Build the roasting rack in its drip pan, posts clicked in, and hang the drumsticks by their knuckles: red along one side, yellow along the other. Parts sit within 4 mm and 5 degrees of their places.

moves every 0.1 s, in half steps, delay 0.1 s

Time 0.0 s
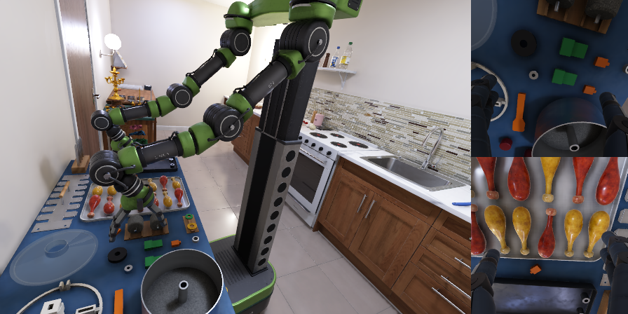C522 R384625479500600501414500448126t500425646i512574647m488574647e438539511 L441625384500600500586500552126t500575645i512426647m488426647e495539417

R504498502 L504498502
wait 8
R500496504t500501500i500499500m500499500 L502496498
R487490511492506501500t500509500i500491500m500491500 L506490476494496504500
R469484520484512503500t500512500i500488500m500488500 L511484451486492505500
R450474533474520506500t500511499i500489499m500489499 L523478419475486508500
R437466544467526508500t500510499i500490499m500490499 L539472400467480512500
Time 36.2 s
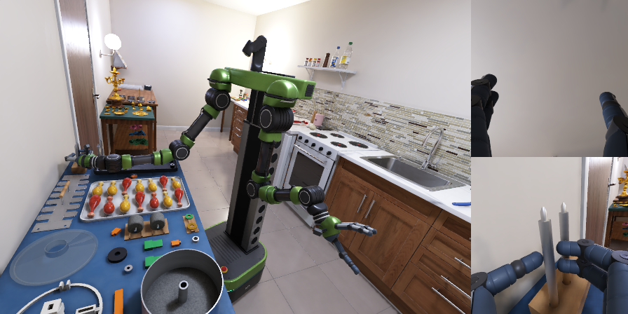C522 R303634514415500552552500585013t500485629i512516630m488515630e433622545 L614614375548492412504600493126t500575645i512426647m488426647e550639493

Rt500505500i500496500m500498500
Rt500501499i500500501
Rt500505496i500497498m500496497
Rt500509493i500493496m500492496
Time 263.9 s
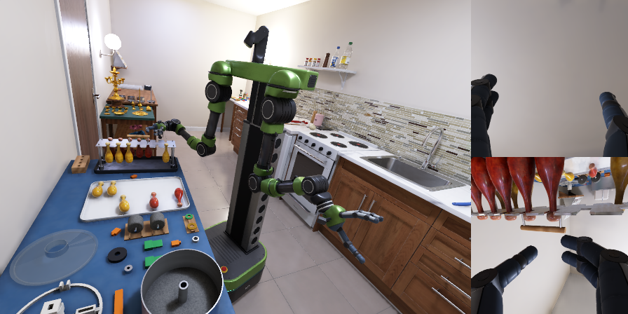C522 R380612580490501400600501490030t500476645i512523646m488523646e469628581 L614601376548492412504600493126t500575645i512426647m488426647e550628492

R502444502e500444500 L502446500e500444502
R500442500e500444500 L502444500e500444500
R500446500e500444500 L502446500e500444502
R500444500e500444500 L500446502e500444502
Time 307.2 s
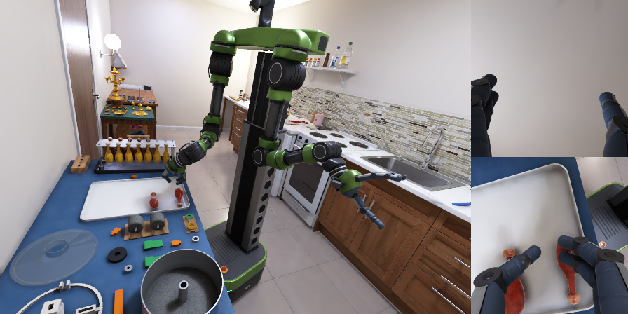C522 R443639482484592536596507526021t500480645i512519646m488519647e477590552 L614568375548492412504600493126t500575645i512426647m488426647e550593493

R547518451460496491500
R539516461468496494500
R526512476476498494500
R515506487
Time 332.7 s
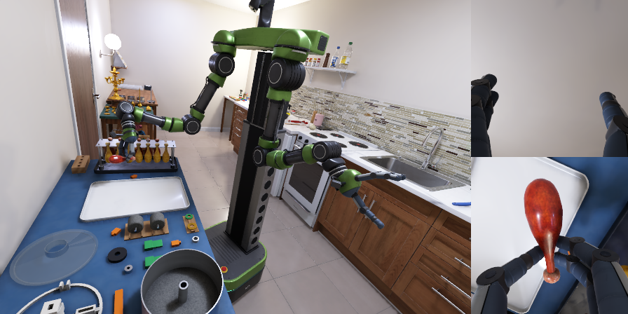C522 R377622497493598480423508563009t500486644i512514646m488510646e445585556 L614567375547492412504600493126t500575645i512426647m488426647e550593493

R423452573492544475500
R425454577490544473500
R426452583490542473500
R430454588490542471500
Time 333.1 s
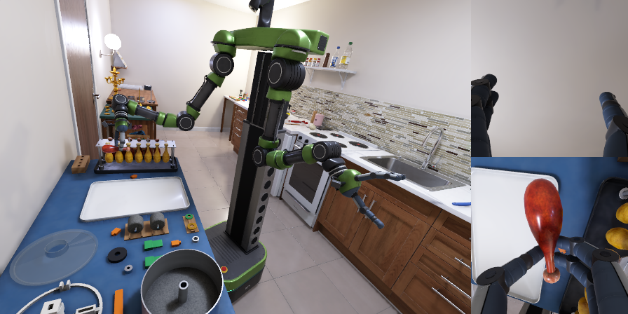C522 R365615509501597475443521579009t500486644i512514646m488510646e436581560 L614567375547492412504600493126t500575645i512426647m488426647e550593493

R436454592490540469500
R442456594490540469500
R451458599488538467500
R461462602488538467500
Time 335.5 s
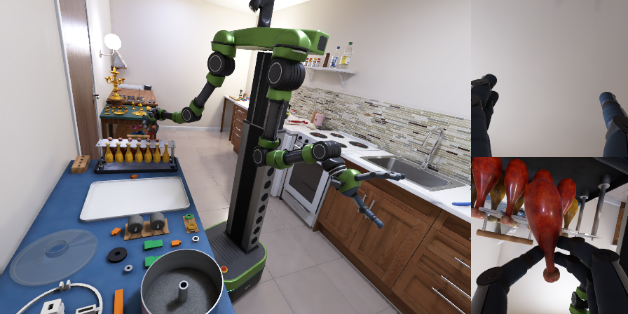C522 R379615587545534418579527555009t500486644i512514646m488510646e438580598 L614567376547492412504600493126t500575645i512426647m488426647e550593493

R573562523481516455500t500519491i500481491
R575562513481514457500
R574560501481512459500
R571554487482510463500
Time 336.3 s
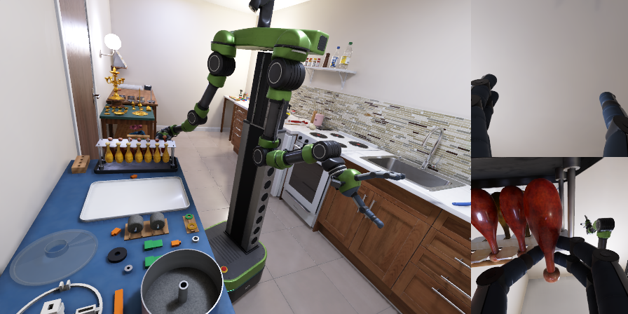C522 R399630587541501409591501541009t500486644i512514646m488510646e448584599 L614567376548492412504600493126t500575645i512426647m488426647e550593493

hold
hold
hold
hold
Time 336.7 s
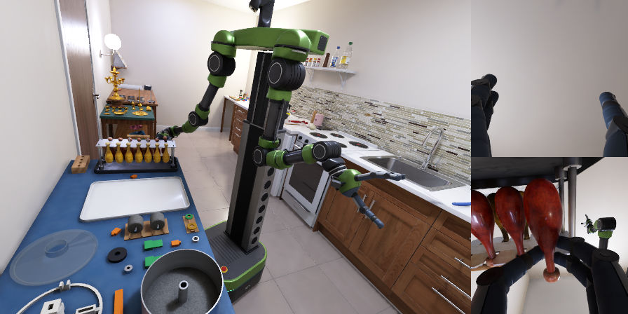C522 R400630585541500409591501541009t500486644i512514646m488510646e450585597 L614567376548492412504600493126t500575645i512426647m488426647e550593493

hold
R504498498
R504498496
hold
hold
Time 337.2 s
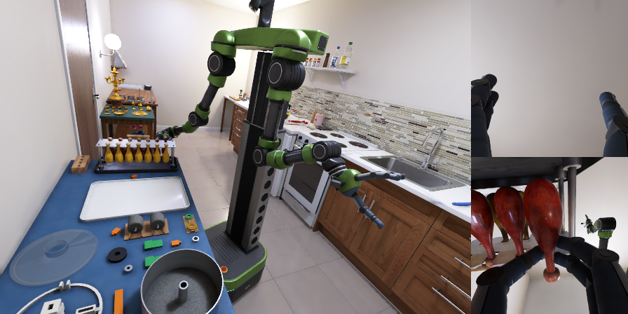C522 R400630585541500409591501541009t500486644i512514646m488510646e450585597 L614567376548492412504600493126t500575645i512426647m488426647e550593493

R502498500
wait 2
R509496485500500498500
R516494469502500498500
R521494455
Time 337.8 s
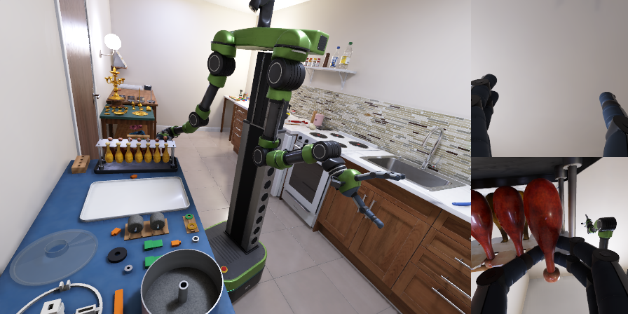C522 R400630584541500409591500541009t500486644i512514646m488510646e451585596 L614567376548492412504600493126t500575645i512426647m488426647e550593493

R521494449
R519500453
R517504459
R512504473
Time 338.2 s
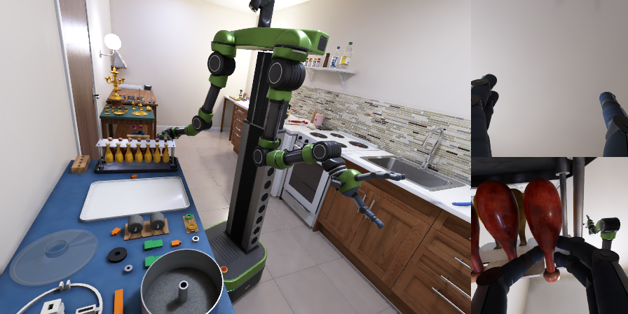C522 R403630576541501409591499541009t500486644i512514646m488510646e457589589 L614567375548492412504600493126t500575645i512426647m488426647e550593493

Rt500518492m500482491
hold
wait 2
Rt500510496i500490496m500491496
Rt500501500i500499500m500499500
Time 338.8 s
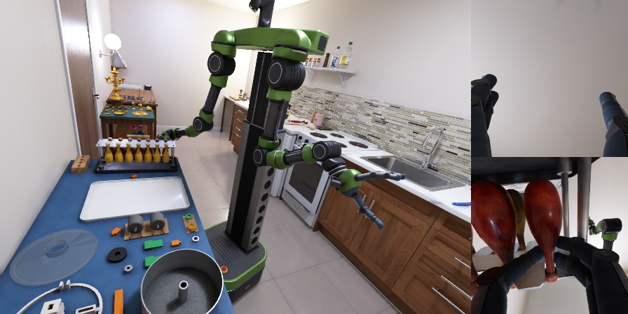C522 R404630573541501409591499541009t500485644i512514646m488510646e460590587 L614567376548492412504600493126t500575645i512426647m488426647e550593493

Rt500499500i500501500m500501500
Rt500498500i500503500m500503500
hold
hold
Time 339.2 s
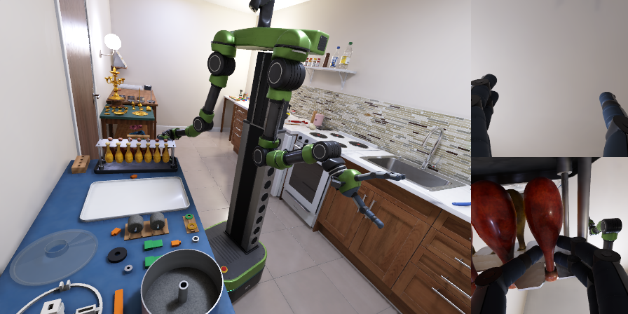C522 R404630573541501409591499541014t500483644i512516646m488512646e460590587 L614567376548492412504600493126t500575645i512426647m488426647e550593493

Rt500499500
Ri500501500m500505500
R497500512t500499501m500506500
R488500531t500499501i500501500
R478498553t500499501
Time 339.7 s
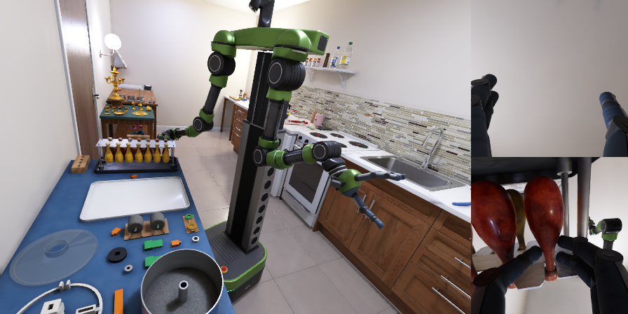C522 R404630573541501409591499541018t500482644i512518646m488516646e459590587 L614567375548492412504600493126t500575645i512426647m488426647e550593493

R474498566
R463488574500504500500t500499500
R449472579500510500500t500499500
R435454578500518500500
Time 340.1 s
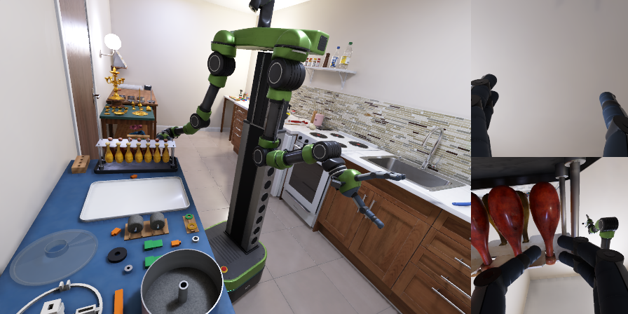C522 R400630583541500409591499541021t500481645i512519646m488519646e452586595 L614567376547492412504600493126t500575645i512426647m488426647e550593493

R423438575500524500500
R421432567500526500500
R426432559500526500500
R437442550500524500500
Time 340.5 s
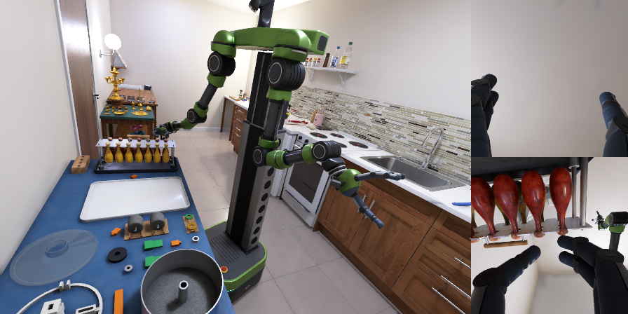C522 R388622594530501405595499530022t500480645i512519646m488519646e446582603 L614567376547492412504600493126t500575645i512426647m488426647e550593493

R449452539500520500500
R464466528500514500500
hold
hold
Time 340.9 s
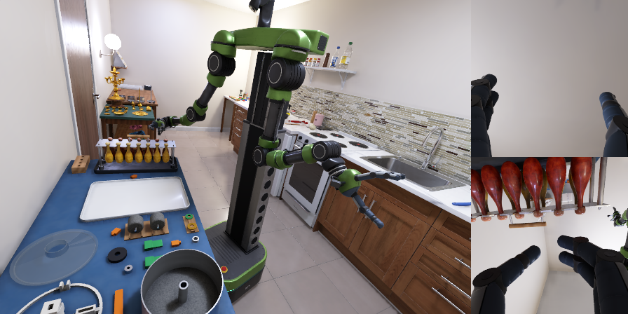C522 R379614601519501402598499519022t500480645i512519646m488519646e444580606 L614567376548492412504600493126t500575645i512426647m488426647e550593493

R500496502
hold
hold
hold
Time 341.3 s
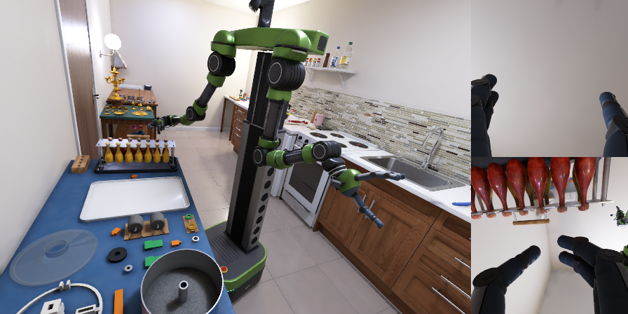C522 R378613602518501402598499518022t500480645i512519646m488519646e444579606 L614567376547492412504600493126t500575645i512426647m488426647e550593493

hold
hold
hold
hold
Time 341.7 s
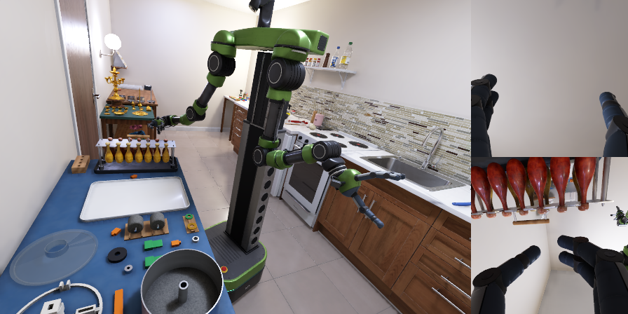C522 R378613602518501402598499518022t500480645i512519646m488519646e444579606 L614567376547492412504600493126t500575645i512426647m488426647e550593493

hold
hold
hold
hold
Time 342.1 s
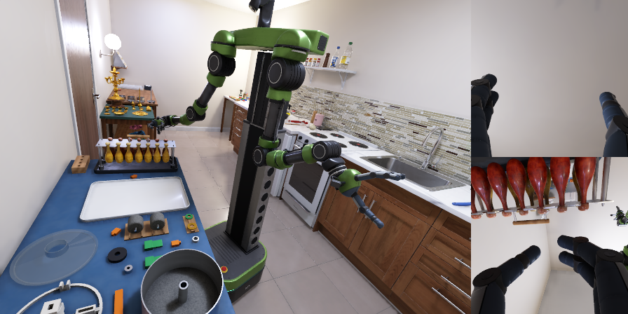C522 R378613602518501402598499518022t500480645i512519646m488519646e444579606 L614567376547492412504600493126t500575645i512426647m488426647e550593493

done
